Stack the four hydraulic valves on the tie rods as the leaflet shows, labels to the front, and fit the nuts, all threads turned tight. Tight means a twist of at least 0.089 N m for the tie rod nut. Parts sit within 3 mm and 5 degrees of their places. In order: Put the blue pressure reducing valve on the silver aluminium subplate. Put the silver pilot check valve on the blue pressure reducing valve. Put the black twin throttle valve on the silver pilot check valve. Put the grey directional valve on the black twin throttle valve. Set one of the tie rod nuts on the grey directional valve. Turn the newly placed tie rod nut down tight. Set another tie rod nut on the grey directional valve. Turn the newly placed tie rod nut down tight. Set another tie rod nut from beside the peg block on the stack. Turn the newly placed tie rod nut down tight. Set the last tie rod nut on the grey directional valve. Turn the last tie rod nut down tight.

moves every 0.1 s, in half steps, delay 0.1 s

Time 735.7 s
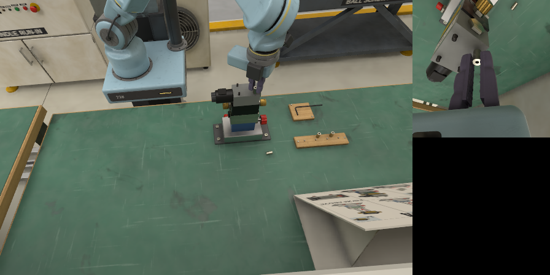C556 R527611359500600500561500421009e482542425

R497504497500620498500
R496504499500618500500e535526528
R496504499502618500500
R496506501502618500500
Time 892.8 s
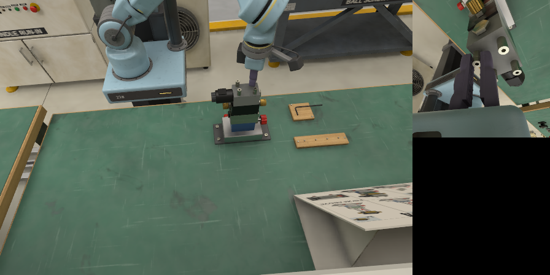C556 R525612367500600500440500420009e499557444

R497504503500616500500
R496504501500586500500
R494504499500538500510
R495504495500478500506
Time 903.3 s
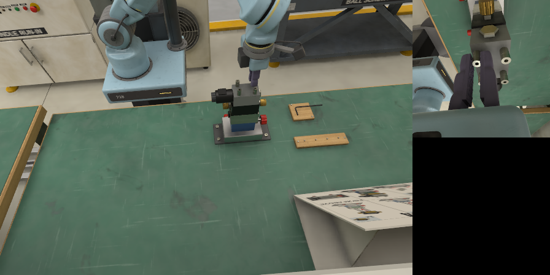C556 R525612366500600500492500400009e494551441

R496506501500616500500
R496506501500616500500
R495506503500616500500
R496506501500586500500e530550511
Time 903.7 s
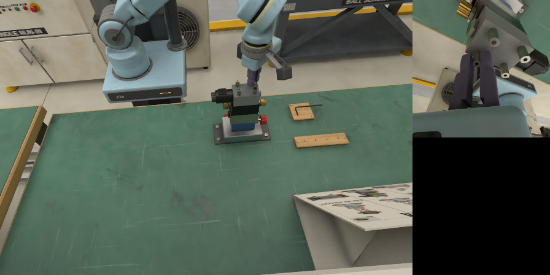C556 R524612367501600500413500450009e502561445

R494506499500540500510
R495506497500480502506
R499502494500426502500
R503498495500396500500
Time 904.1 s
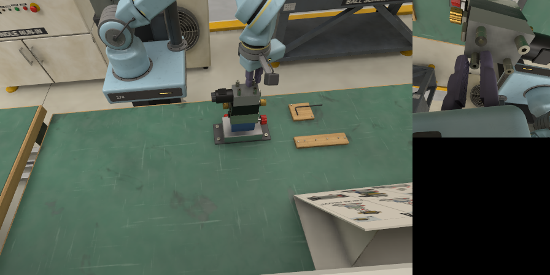C556 R524613366500600500430500429015e502561445

R505498495500390498500
R507498497498390500500
R509498498498388500500e468460479
R508500500500390500500e468464477
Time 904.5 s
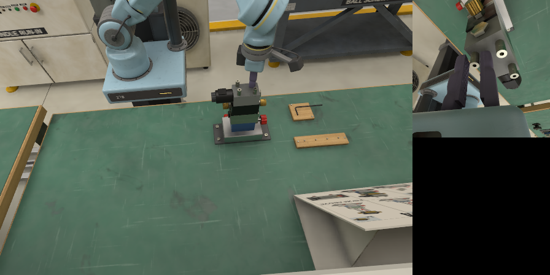C556 R525612366500600500497500400015e494551440

R508500502500392500500e466466476
R505498503500390500500e464468476
R505498503500390500500
R505498505498390500500
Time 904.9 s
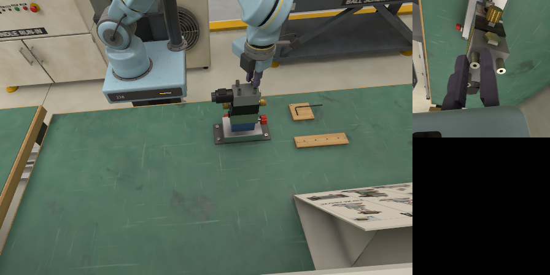C556 R527613366500600500572500430015e486544435

R505498507498390500500
R502500509500390500500
R501500506500392500500e474482480
R498500508498390500500
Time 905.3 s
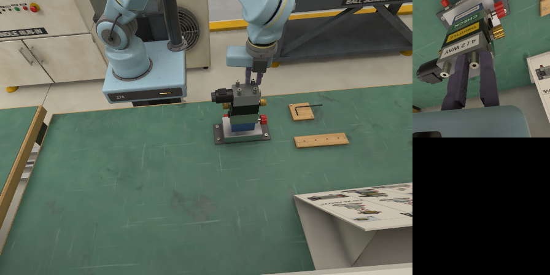C556 R527613368500600500600500507015e479538430

R498500508498390500500
R497500505500388500500
R495498505500390500500
R493498505498390500500e477488485
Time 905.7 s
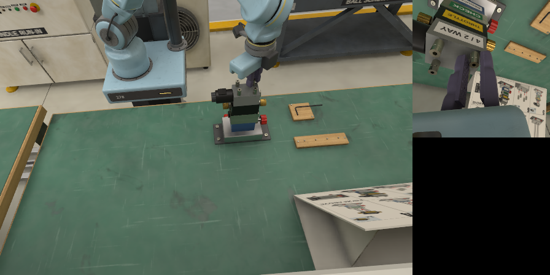C556 R527613369500600501561500579015e473535424

R493500503498390500500
R493500503498388500500
R492498500498392500484
R494498499498420500500
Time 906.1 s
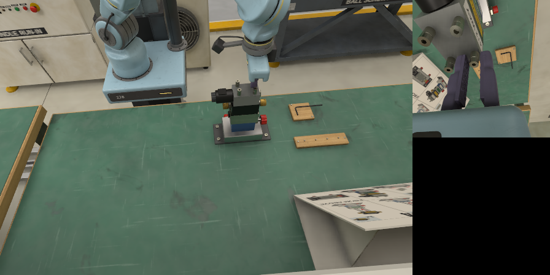C556 R525612370500600500483500598014e467533420

R499502494500462500500
hold
hold
R502502502500508500500
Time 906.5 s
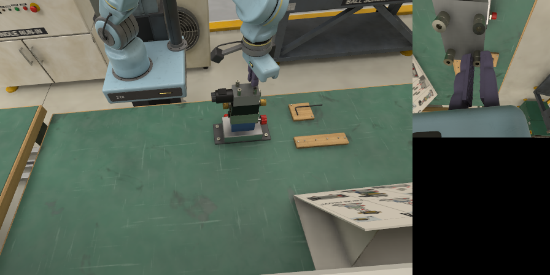C556 R525612369500600500467500594009e467533419

R503502503502544500500
R503502503502582500500e520506519
R506502501502598500500
R506502501502600500500
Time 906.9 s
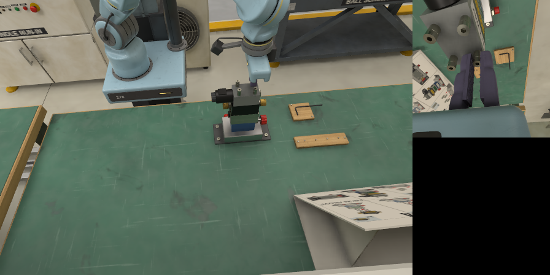C556 R525612369500600500515500599009e470533422

R506502499502602500500
R504502499502602500500e528512522
R505502497502600500500
R503502497502602500500
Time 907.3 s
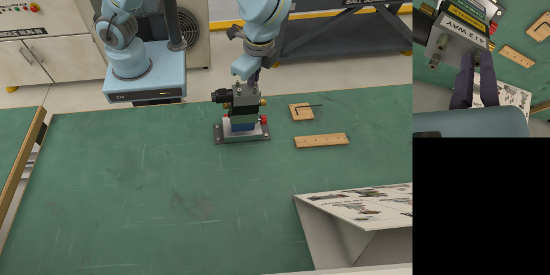C556 R526612368500600500579500561009e475536426

R499504496502600500500
R493504494500600500500
R486504497502600500500e523512526
R482504500502598500500e525514528
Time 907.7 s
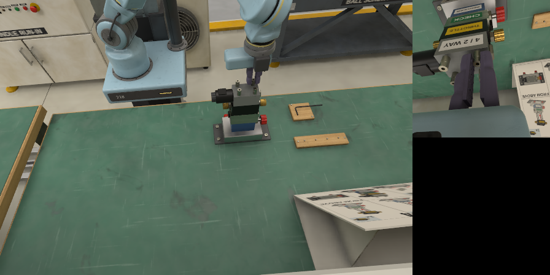C556 R527612368501600500600499491009e479538431

R479504504502586502500
R474504509503574503500
R475504511503568503500
R476504515505566505500
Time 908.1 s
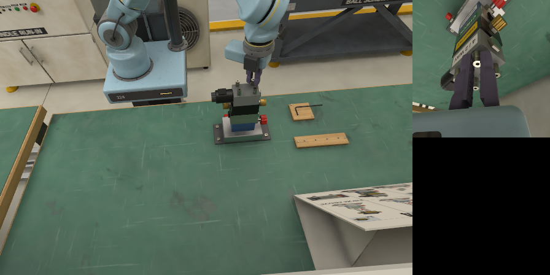C556 R526612367503600498576496435009e483540436

R478504518507566506500
R479504520507566506500
R481504520505566503500e523520526
R483504523505566503500e525522526
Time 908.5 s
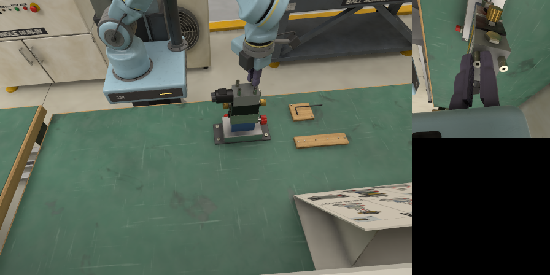C556 R526612367502600497543497410009e488544440

R484506525507566504500e524522524
R488506526507564504500
R492506529507564504500
R496506530508564502500
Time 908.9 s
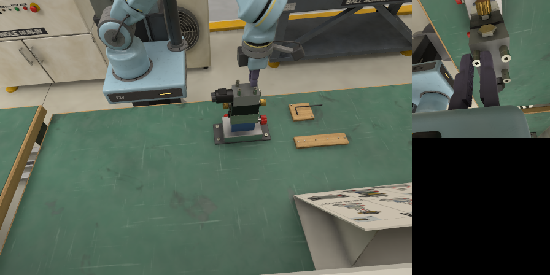C556 R525612366501600497496497400009e493549443

R502506529508562502500
R506506528506562501500
R509506526506562499500
R513506525507562497500
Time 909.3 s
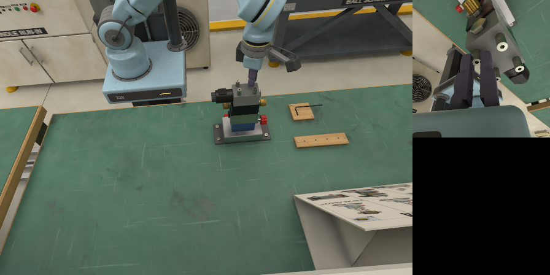C556 R524612367500600498451498413009e497555445

R515506524506562499500
R520506521504562499500
R520506519505562497500e526540512
R523506517503556495500
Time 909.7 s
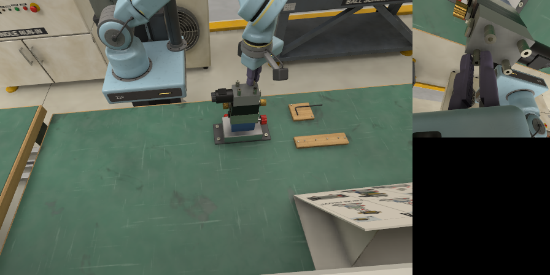C556 R524612367498600499417498445009e503562446

R523506517503534497500
R523506517503512497500
hold
hold
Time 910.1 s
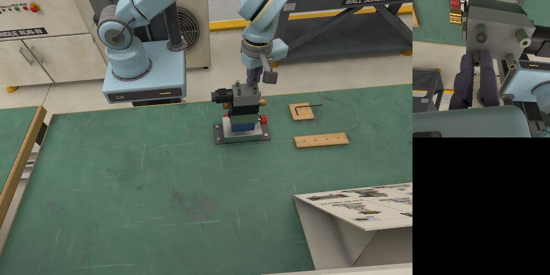C556 R524612367498600498409497459009e504565447

R512506509503498495510
R503502503503498495506
R498492500
R496478499501498496500
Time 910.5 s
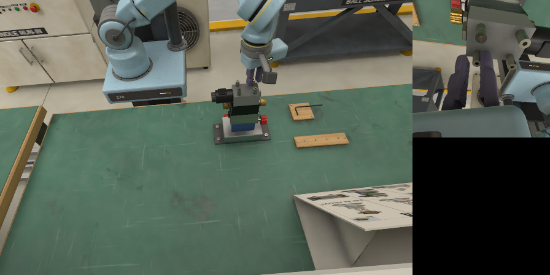C556 R524611367500600499409499458015e504564446

R494462501491496486500
R494458501482492478500
R497472503487494485500e476464525
R500492500e471458504
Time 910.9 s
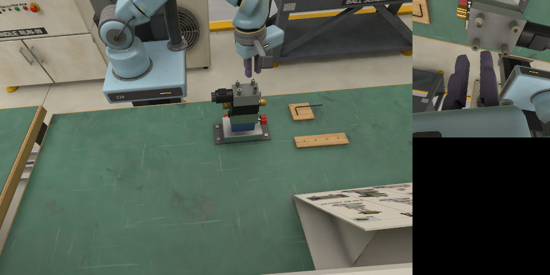C556 R523604368511599491411506454015e500558451

Re467456493
Re465456490
R500498500e464458488
Re464460488
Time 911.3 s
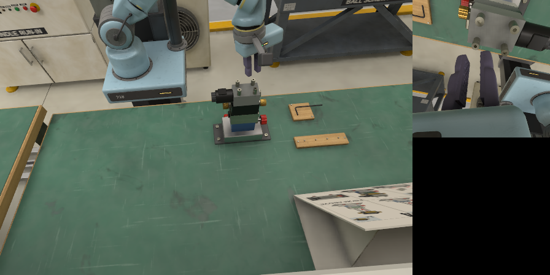C556 R523604367511599491411506454015e492548449

Re464464486
Re465464484
R495492505492496490540e454458504
R485480511477488473540
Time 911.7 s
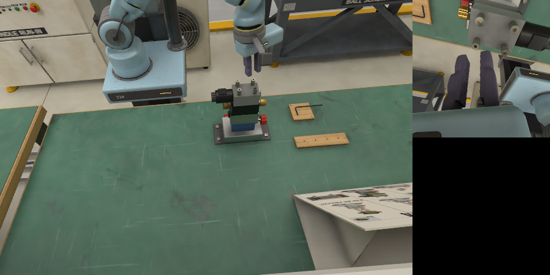C556 R522603368517598487413509452018e484540447

R478476518467484464540e413436551
R475480519466486466537e403436540
R475484519470486471500
R475484519470486471500
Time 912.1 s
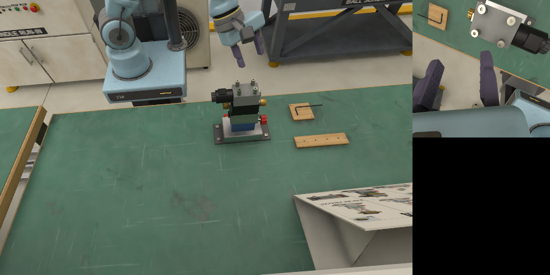C556 R518599372540587470421516441060e464526455

R473482519468486470500e385450493
R479488512476490480500e416468490
R491498504
hold
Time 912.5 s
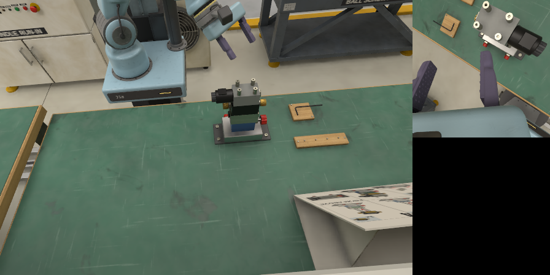C556 R514597374554574460428516432060e446519454

hold
hold
hold
hold
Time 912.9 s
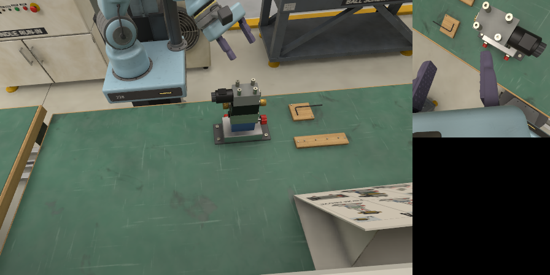C556 R514597374554574460428516432060e447519454

hold
hold
hold
hold
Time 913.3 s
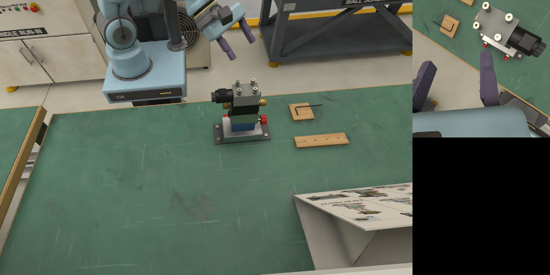C556 R514597374554574460428516432060e447519454

done
